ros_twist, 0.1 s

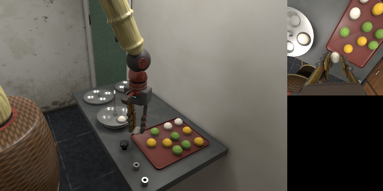R 477 -166 846, 0 -1 -100, 39 -92 1, 31. Base. Camera 87 -620 1323, 59 64 -49, 75 -66 4

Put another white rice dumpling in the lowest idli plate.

twist: {linear: {x: -0.040, y: 0.222, z: 0.004}, angular: {x: -0.02, y: 0.01, z: -0.43}}
gripper: {position: 0.029}
cmd_vel: {linear: {x: 0.000, y: 0.000}, angular: {z: 0.00}}
